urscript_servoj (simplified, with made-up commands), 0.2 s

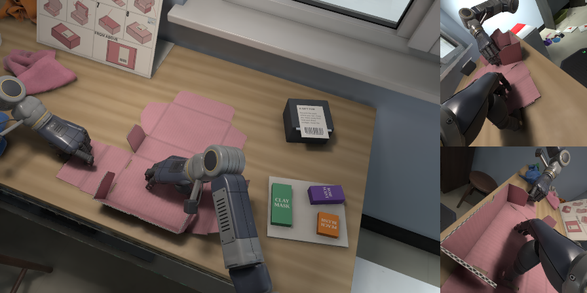R joints 24 43 -58 79 68 -80 -57, 467 -12 15, 1 3 -100, -4 100 3, 96, tips 15 -11 122, 21 106 124, 4 106 125, -13 107 121, -28 104 102. L joints 64 74 -107 72 130 -66 -96, 450 252 2, 1 -17 -99, -3 99 -17, 29, tips 16 -16 107, 16 -77 107, 6 -44 74, -10 -40 66, -22 -39 60. Torso joints 526. Base. Camera 122 -223 807, 55 16 -82, 38 -92 8
right: servoj([0.4160, 0.7501, -1.0155, 1.3751, 1.1927, -1.4016, -0.9969])
right: rq_move(0)
right: set_thumb([0.015, -0.011, 0.122])
right: set_index([0.021, 0.106, 0.124])
right: set_middle([0.004, 0.106, 0.125])
right: set_ring([-0.013, 0.107, 0.121])
right: set_little([-0.028, 0.104, 0.102])
left: servoj([1.1178, 1.2916, -1.8708, 1.2621, 2.2633, -1.1433, -1.6799])
left: rq_move(178)
left: set_thumb([0.016, -0.016, 0.107])
left: set_index([0.016, -0.077, 0.107])
left: set_middle([0.006, -0.044, 0.074])
left: set_ring([-0.010, -0.040, 0.066])
left: set_little([-0.022, -0.039, 0.060])
set_torso([0.526])
set_base([0.000, 0.000, 0.0000])

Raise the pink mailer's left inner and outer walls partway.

right: servoj([0.4037, 0.7483, -1.0280, 1.3534, 1.1741, -1.3956, -0.9904])
right: set_thumb([0.015, -0.008, 0.122])
right: set_middle([0.001, 0.106, 0.127])
right: set_little([-0.028, 0.105, 0.102])
left: servoj([1.1235, 1.3073, -1.8526, 1.2802, 2.2912, -1.1624, -1.6716])
left: set_thumb([0.016, -0.017, 0.107])
left: set_index([0.016, -0.077, 0.108])
left: set_little([-0.021, -0.039, 0.060])
set_base([0.000, 0.000, -0.0001])
